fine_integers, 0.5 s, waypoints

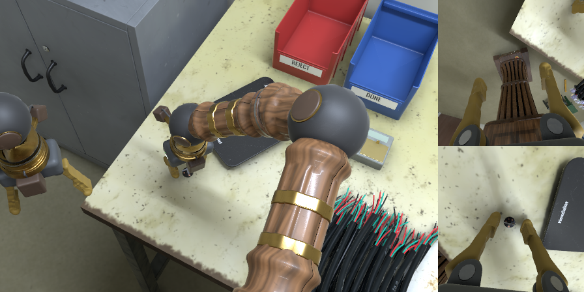R 510 -302 28, 20 3 -98, 14 -99 0, 40. L 426 -60 193, 0 0 -100, 0 -100 0, 100. Camera 15 -222 897, 51 -15 -85, -29 -96 0
51018,-30235,2831,-31015,-2229,-3242,4025,42615,-6030,19323,-31407,-17,25,10000

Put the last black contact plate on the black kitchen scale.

51002,-30151,1828,-31026,-2130,-3377,4025,42650,-5977,19297,-31410,-22,20,10000
